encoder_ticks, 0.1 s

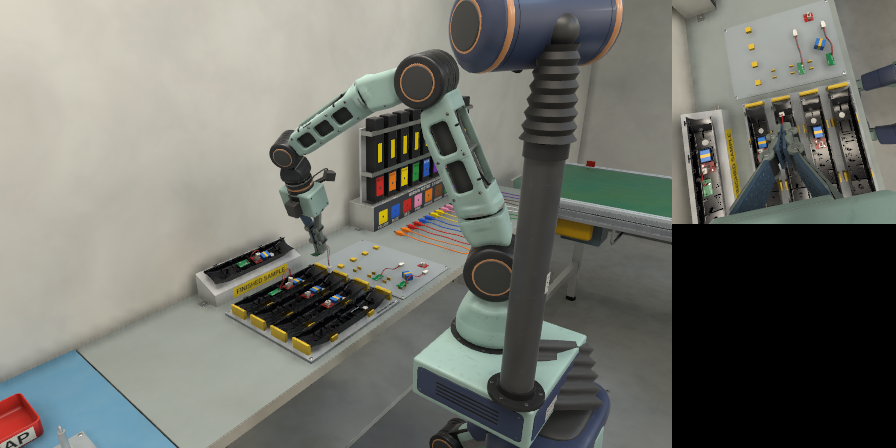R joints -19 18 -9 104 -19 61 108, 489 -1 942, 4 -33 -94, -100 -5 -2, 0. Torso joints 254. Base. Camera -306 800 1448, 63 -68 -37, -74 -67 -3
1830,2251,1944,3232,1832,2742,3272,0,254,0,0,2048

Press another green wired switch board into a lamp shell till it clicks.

1785,2273,1961,3209,1832,2758,3328,0,254,0,0,2048
